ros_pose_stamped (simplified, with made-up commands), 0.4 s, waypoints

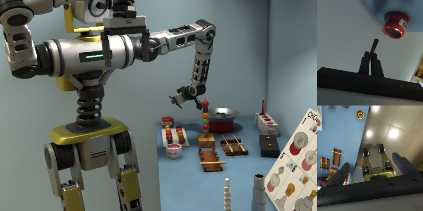R 342 0 458, 0 0 -100, 0 -100 0, 110. L -241 550 138, -90 -2 -43, 14 -96 -25, 7. Base. Camera 1277 -470 586, -83 50 -25, 53 85 -5
right_pose: {position: {x: 0.3418, y: 0.0003, z: 0.4577}, orientation: {x: -1.000, y: 0.001, z: 0.000, w: 0.000}}
right_gripper: {position: 0.1100}
left_pose: {position: {x: -0.2409, y: 0.5496, z: 0.1384}, orientation: {x: -0.837, y: -0.124, z: 0.528, w: 0.068}}
left_gripper: {position: 0.0073}
base: {forward: 0.0000, left: 0.0000, turn_left: 0.000}

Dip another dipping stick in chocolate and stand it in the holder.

right_pose: {position: {x: 0.3418, y: 0.0004, z: 0.4578}, orientation: {x: -1.000, y: 0.001, z: 0.000, w: 0.000}}
left_pose: {position: {x: -0.1549, y: 0.6147, z: 0.1614}, orientation: {x: -0.845, y: -0.281, z: 0.380, w: 0.252}}
left_gripper: {position: 0.0080}
